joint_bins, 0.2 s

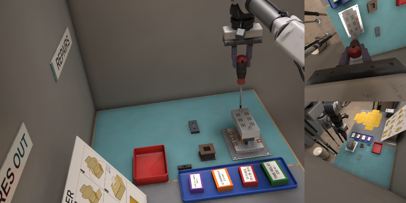R joints -48 116 61 117 -126 -100 17, 567 -128 288, 0 -1 -100, 99 -11 1, 31. Torso joints 621. Base. Camera 846 821 785, 2 -85 -53, -99 6 -13

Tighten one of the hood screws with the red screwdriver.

129 128 127 127 128 126 37 51 127 128 128 128
